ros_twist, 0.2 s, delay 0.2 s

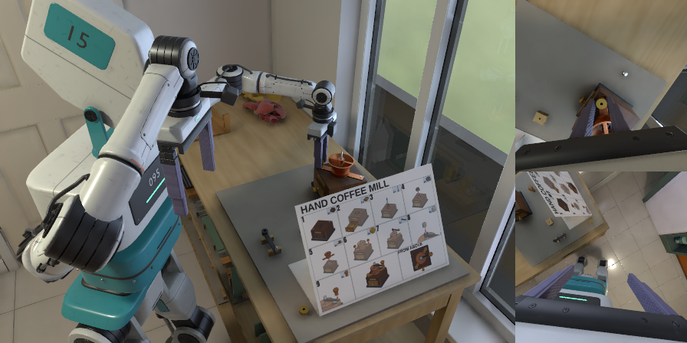R 294 -83 484, 0 0 -100, 0 -100 0, 128. L 441 549 127, 0 0 -100, 24 97 0, 30. Base. Camera 615 -675 1001, -25 76 -60, 96 28 -4

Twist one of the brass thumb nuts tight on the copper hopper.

right_twist: {linear: {x: 0.000, y: 0.000, z: 0.000}, angular: {x: 0.00, y: 0.00, z: 0.00}}
right_gripper: {position: 0.128}
left_twist: {linear: {x: 0.000, y: 0.000, z: 0.000}, angular: {x: 0.00, y: 0.00, z: 0.00}}
left_gripper: {position: 0.016}
cmd_vel: {linear: {x: 0.000, y: 0.000}, angular: {z: 0.00}}
